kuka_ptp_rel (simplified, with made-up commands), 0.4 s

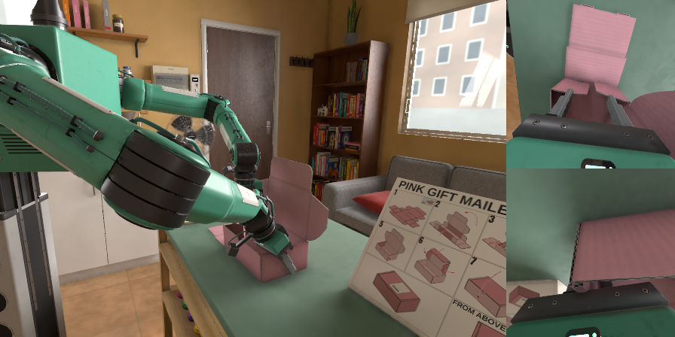R joints 68 32 -104 95 35 -52 60, 627 -100 24, 50 15 -85, -43 90 -9, 24. L joints 81 29 -109 102 77 -69 13, 524 95 86, 0 -1 -100, 90 44 0, 66. Torso joints 727. Base. Camera 476 -792 436, 8 98 -21, 100 -8 1

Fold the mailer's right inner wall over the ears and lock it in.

R: PTP_REL {A1 0.39, A2 1.10, A3 0.78, A4 0.80, A5 2.85, A6 2.25, A7 -0.76}
R: GRIP(0.0)
L: PTP_REL {A1 2.03, A2 2.71, A3 0.42, A4 3.90, A5 0.81, A6 -1.24, A7 2.86}
L: GRIP(63.1)
